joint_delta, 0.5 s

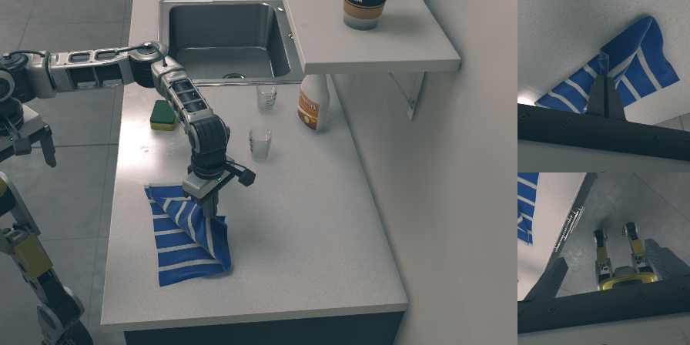R joints 128 7 -90 87 -53 96 -98, 339 41 1182, 0 0 -100, 0 -100 0, 110. L joints 98 48 -95 74 95 -92 29, 529 322 999, 0 0 -100, 5 -100 0, 2. Torso joints 412. Camera 1107 -290 1915, -43 58 -69, 78 63 4

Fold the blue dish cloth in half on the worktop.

R500500500500500499500500 L469415511541489521347498
